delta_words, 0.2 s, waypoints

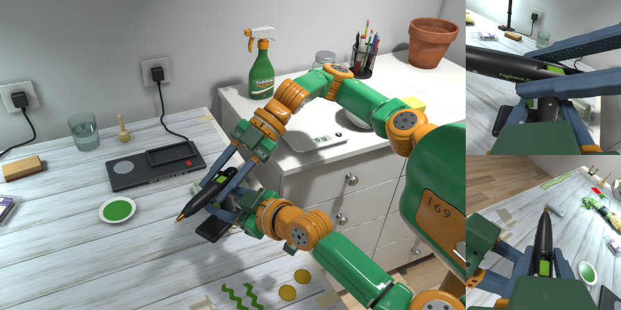R -37 512 542, -64 57 -52, -75 -33 57, 30. L -29 563 568, -65 36 67, 57 -35 75, 42. Camera 682, 0 62 78, 100 0 0

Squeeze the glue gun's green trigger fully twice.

R left 1 tipaway 0 close 30 L left 3 down 2 near 3 tipnear 1 open 22
